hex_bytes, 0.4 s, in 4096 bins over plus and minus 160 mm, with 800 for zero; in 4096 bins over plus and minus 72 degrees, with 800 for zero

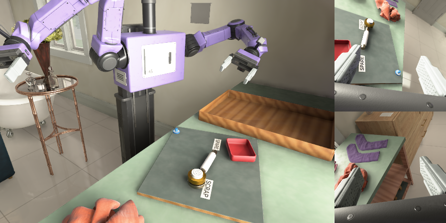R -463 176 564, -2 40 -91, -99 13 8, 94. L 264 233 834, -61 37 -70, -79 -32 52, 94. Base. Camera 497, 0 43 90, 100 -1 0

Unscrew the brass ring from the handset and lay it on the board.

7AD7E08897F77B87DF000800800800800800800000800800800
